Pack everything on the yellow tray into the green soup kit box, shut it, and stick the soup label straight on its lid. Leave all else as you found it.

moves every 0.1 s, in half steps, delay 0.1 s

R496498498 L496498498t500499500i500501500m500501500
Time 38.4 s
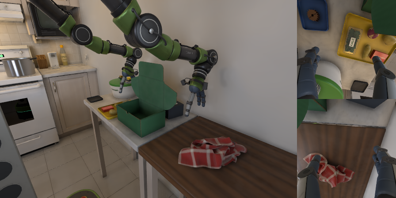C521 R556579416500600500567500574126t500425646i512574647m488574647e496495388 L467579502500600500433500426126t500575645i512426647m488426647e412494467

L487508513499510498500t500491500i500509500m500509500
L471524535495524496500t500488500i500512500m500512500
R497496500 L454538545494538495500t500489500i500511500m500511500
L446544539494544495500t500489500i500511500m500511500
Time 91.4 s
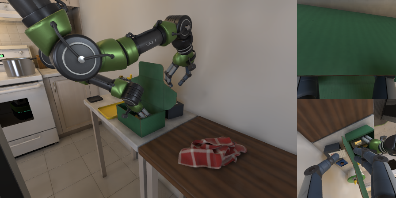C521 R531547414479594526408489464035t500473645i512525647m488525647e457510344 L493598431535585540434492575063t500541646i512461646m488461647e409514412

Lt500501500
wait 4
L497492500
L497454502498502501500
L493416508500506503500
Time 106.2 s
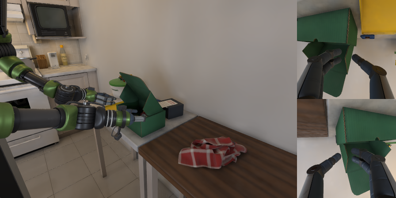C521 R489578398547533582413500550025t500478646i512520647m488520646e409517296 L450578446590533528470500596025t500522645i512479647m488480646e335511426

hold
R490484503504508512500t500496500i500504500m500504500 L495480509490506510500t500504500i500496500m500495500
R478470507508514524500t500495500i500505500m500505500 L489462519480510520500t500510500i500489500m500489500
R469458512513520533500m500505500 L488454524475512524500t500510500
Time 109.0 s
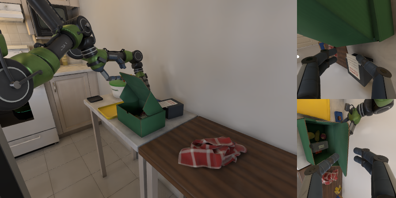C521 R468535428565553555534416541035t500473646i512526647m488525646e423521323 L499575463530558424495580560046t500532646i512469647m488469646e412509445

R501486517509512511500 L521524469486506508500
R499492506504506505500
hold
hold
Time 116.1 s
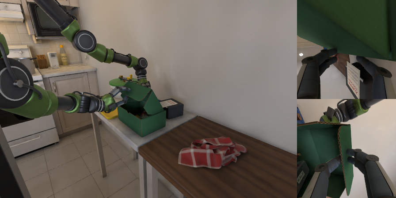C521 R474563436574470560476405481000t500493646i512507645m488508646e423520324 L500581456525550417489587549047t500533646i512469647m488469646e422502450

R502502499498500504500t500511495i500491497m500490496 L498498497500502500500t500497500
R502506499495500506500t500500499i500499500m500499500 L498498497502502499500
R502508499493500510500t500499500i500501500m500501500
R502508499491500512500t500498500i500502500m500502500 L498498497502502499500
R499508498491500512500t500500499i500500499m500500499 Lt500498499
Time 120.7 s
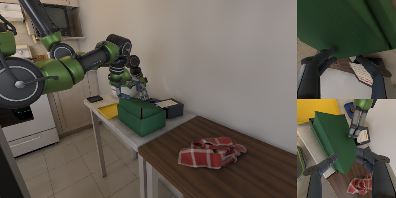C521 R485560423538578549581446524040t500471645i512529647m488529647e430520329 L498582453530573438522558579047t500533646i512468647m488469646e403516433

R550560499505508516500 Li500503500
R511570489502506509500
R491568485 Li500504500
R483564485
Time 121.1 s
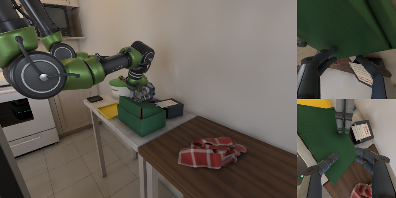C521 R497568424530581550588456518040t500471645i512528647m488529647e437518335 L498582453530573438522558579047t500533646i512468647m488469646e402516433

R485560487 Li500501500
R490548493t500498501 L499500498i500498500
R494536495t500497501 L500502500
L500504500
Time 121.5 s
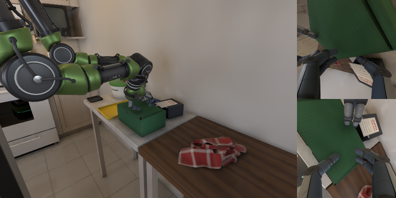C521 R494579422530581550589457517038t500473645i512528647m488529647e436519333 L498582453530573439522558579046t500533646i512471647m488469646e402516433

Rt500496501
Rt500495501 L499502498
R499504498t500494501
Rt500493501
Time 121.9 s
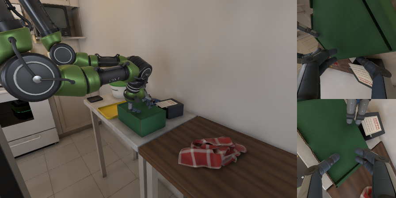C521 R494581422530581550589457517037t500474645i512528647m488529647e436519333 L498583453530573439522558579047t500533646i512469647m488469646e403516433

hold
Rt500492501
Rt500492501
R496504495t500491501 L496498498
R492502493t500491502 L492498493
R485500487t500491502 L486498488
R478500481t500490502 L479498483
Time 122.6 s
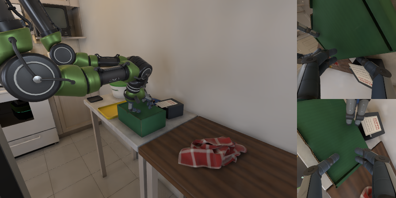C521 R494581422530581550589457517038t500473645i512528647m488529647e435519333 L498583453530573439522557579047t500533646i512469647m488469646e402516433

R472502476 L473500478t500499499
R468502474 L469498476
R468502474t500491501 L469500476
R469504476 L472498476t500499500
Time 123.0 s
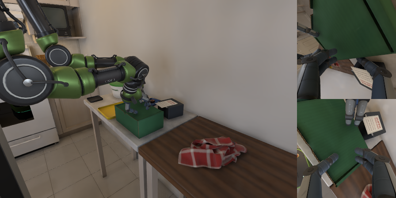C521 R490580419530581550589457517041t500471645i512528647m488529647e432520329 L494583450530573439522557579047t500533645i512469647m488469646e398517430

R473504478 L476498478t500499500
R478504481 L479498483
R486490485500498500500t500493501 L489492496498498501500t500500501i500505500m500505500
R497468492501498502500 L501478517498494501500t500501500
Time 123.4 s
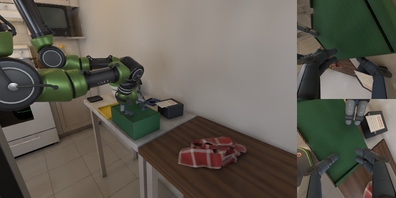C521 R486580416530581550589457517042t500470645i512528647m488529647e428520326 L489583446530573439522557579047t500533645i512469647m488469646e393519427

R516450501506500505500 L513474533495484504500t500501500i500505500
R541448511513500510500t500503500 L520478535492472506500i500505500m500505500
R561458516518500517500t500506499 L522490531488462507500i500505500m500504500
R571466521520500520500t500507499 L521496527486458508500t500496500i500502500m500502500
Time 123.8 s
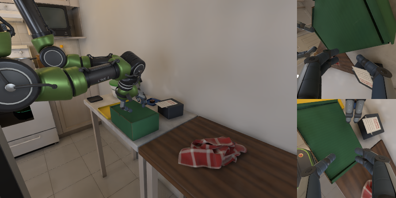C521 R488574416528580553590459516047t500464646i512528647m488529647e429520326 L491580450534572439514560579042t500533645i512474647m488474646e394518429

R575468523521500521500 L517500525485458507500t500488497i500507498m500506498
R574470521521500521500 L514502522483458508500t500495500i500501500m500502500
R561474516518500517500 L510504520482458506500t500496500
R536484510 L509506518479458506500t500498501m500499501
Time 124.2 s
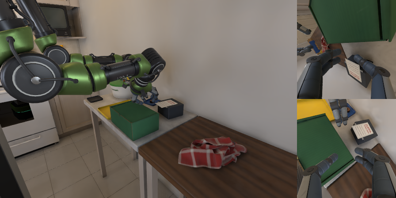C521 R500568420518576562594469512041t500470645i512528647m488529647e440518333 L495580455545569443492567574029t500526644i512480646m488479645e397518431

L509506518478458504500t500500501i500501500
L509508518476460505500t500491497i500507498m500507498
R498498497500500500500 L509506518475460504500t500498500i500499500m500500501
L509508518474462505500t500494498i500503499m500504499
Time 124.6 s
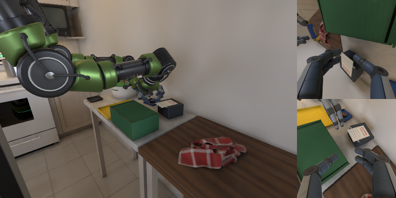C521 R505567421514574566595472510041t500471645i512528647m488529647e444517335 L497581459557563447473575560028t500525645i512480646m488479646e398517432

L509508518472462504500t500502502i500496501m500496501
L511508517471464502500
L509508518471464502500m500497501
L511506517468466502500
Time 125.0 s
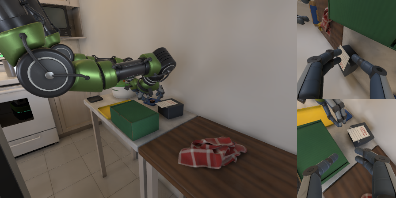C521 R505567421514574565596472510041t500471645i512528647m488529647e444517335 L499582462567556451459582539025t500522645i512480646m488479646e399516435

L511508517468466502500
L511508514466468501500
L513510513464470500500
L516510511464470500500
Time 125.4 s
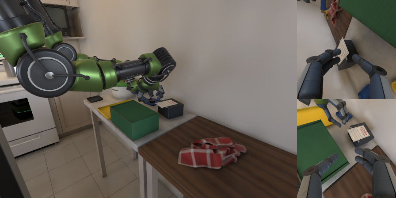C521 R505566421514574565596472510041t500471645i512528647m488529647e444517335 L501584465576548456453587514028t500523646i512478646m488478647e401515438

L519514505465472497500
L522516499465472497500
L516514495469478496500
L509508495480486497500
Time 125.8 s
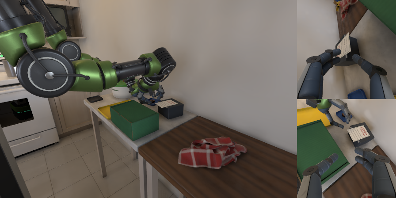C521 R505567421514574565596472510041t500471645i512528647m488529647e444517335 L505586467584538460454588487028t500523646i512478646m488478647e405513442

hold
hold
hold
hold
hold
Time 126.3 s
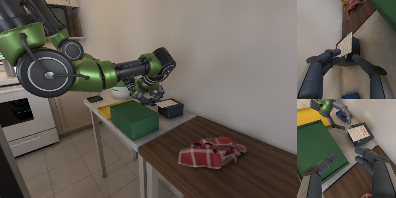C521 R505566421514574565596472510041t500471645i512528647m488529647e444517335 L506587466586534463456587477028t500523646i512478646m488478647e406512443

R498500501
hold
hold
R499500498
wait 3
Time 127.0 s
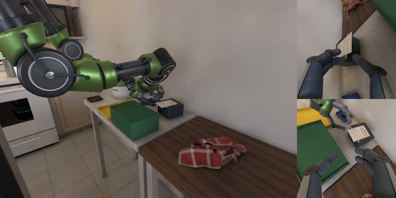C521 R505567422514574565596472510041t500471645i512528647m488529647e444517335 L506587466586534463456587477028t500523646i512478646m488478647e406512443

L514506482
L527512466
L537514456500498500500
L537512456
L532508460
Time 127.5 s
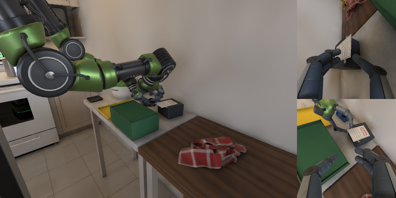C521 R505567422514574565596472510041t500471645i512528647m488529647e444517335 L510589462587533463456587477028t500523646i512478646m488478647e409511443

L529502465
L517500477
L507498487
hold
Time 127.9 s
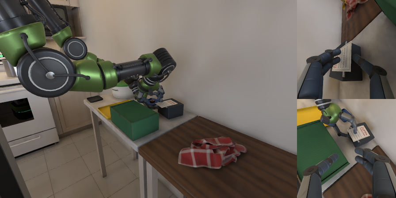C521 R505567421514574565596472510041t500471645i512528647m488529647e444517335 L516590457587534463456587476028t500523646i512478646m488478647e413510442

Lt500495500i500504500m500505500
Lt500494500
Lt500494500i500505500m500506500
Lt500494500i500505500m500506500
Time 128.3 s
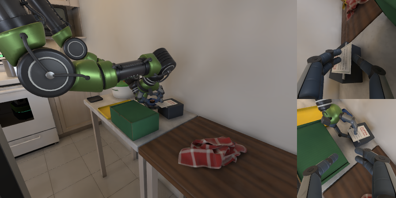C521 R505567422514574565596472510041t500471645i512528647m488529647e444517335 L516590456587534463456587476022t500520646i512480646m488481647e413510442

Lt500494500i500505500m500506500
Lt500494500i500505500m500506500
Lt500494500i500505500m500506500
Lt500494500i500505500m500506500
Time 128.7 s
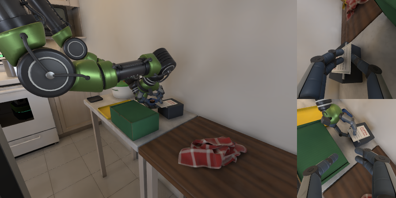C521 R505567421514574565596472510041t500471645i512528647m488529647e444517335 L516590456587534463456587476009t500513646i512486646m488487647e413510442

Lt500494499i500505500m500501499
Lt500499499i500505500
Li500505500m500501499
Lt500499500i500500499
